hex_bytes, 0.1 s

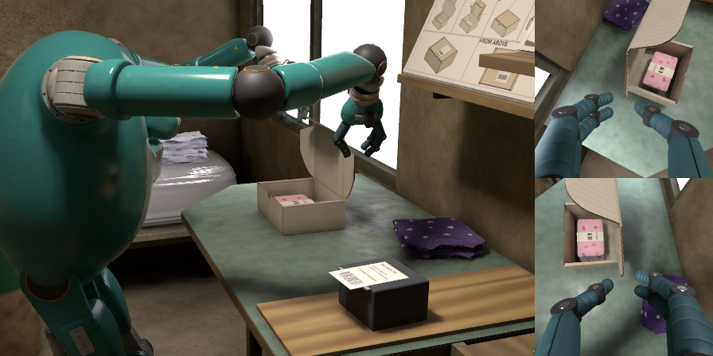R 197 358 1485, 0 87 49, 96 -13 23, 28, tips 0 -23 146, 12 22 147, -12 22 147. L 71 349 1809, 39 84 -37, -78 10 -61, 28, tips 0 23 145, 12 -22 146, -12 -22 146. Base. Camera 571, 0 27 96, 100 0 0

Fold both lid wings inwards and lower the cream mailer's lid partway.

800800800800800800C7B80080080080080080080080080080580980E80A7F27EFC5F800800800800800800800800800800800800
